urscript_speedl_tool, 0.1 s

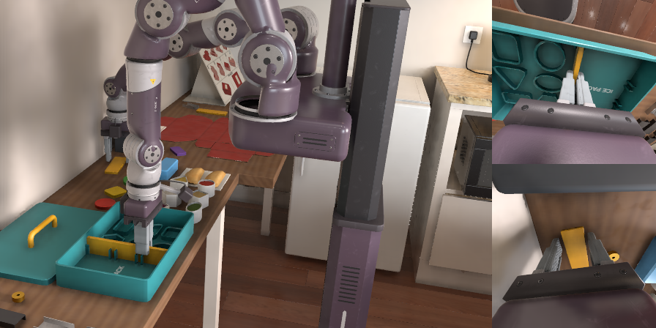R -352 652 1653, 0 100 -1, 100 0 -4, 51. L -180 626 1076, 0 100 1, -21 1 -98, 7. Base. Camera 669, 2 37 93, 100 -6 0

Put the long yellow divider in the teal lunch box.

speedl(in_tool([0.000, 0.000, 0.000, 0.00, 0.00, 0.00]), a=5) # right
rq_move(117) # right
speedl(in_tool([0.000, -0.004, 0.001, -0.01, -0.03, -0.04]), a=5) # left
rq_move(254) # left
set_base([0.000, 0.000, 0.00])
